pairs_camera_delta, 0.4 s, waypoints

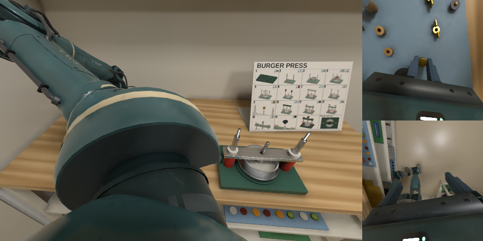R 350 341 -68, 0 77 64, 30 61 -74, 110. L -205 8 667, 24 84 48, -55 53 -65, 21. Base. Head 72 39. Camera 483, 0 -77 -64

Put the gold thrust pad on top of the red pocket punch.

R: position x=+0 y=+0 z=+0 | L: position x=+6 y=-18 z=-19 rotation rx=-0.1 ry=+1.2 rz=+0.9 grip=-20
